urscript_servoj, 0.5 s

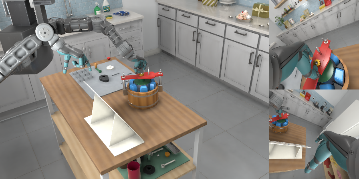R joints 97 96 -61 124 -83 85 -160, 399 -401 493, 0 0 -100, 98 18 0, 72, tips 15 -12 123, 16 105 124, 7 44 75, -10 40 66. L joints 92 14 -105 75 59 -90 121, 651 88 228, 9 -4 -99, -57 -82 -2, 23, tips 16 -20 107, 16 -73 108, 6 -44 74, -10 -40 66. Torso joints 479. Base. Camera 783 -1483 1035, -10 85 -51, 99 8 -6
servoj([1.6909, 1.6733, -1.0685, 2.1578, -1.4423, 1.4849, -2.7924]) # right
rq_move(65) # right
set_thumb([0.015, -0.012, 0.123]) # right
set_index([0.016, 0.105, 0.124]) # right
set_middle([0.007, 0.044, 0.075]) # right
set_ring([-0.010, 0.040, 0.066]) # right
servoj([1.6071, 0.2488, -1.8307, 1.3070, 1.0380, -1.5702, 2.1162]) # left
rq_move(194) # left
set_thumb([0.016, -0.020, 0.107]) # left
set_index([0.016, -0.073, 0.108]) # left
set_middle([0.006, -0.044, 0.074]) # left
set_ring([-0.010, -0.040, 0.066]) # left
set_torso([0.479])
set_base([0.000, 0.000, 0.0000])

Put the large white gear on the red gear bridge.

set_middle([0.007, 0.044, 0.074]) # right
set_ring([-0.010, 0.041, 0.065]) # right
servoj([1.6113, 0.2503, -1.8263, 1.3084, 1.0412, -1.5751, 2.1111]) # left
rq_move(168) # left
set_thumb([0.018, -0.011, 0.119]) # left
set_index([0.017, -0.085, 0.122]) # left
set_middle([0.005, -0.047, 0.094]) # left
set_base([0.000, 0.000, 0.0001])
